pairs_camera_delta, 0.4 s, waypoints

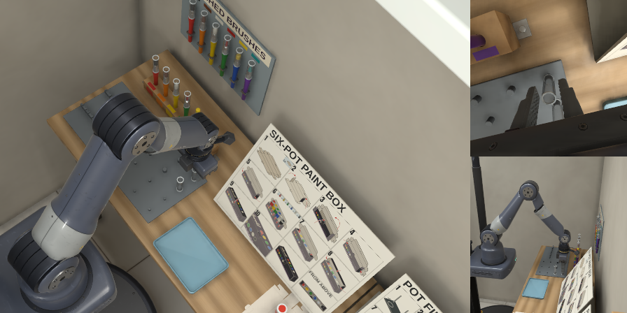R -107 40 1604, -11 44 89, 64 72 -28, 30. Base. Camera 1509, 11 -44 -89

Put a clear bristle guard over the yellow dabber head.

position x=+0 y=+0 z=+1 rotation rx=+0.3 ry=-0.2 rz=+0.6 grip=-15 | base forward=+0 left=+0 turn_left=+0.0
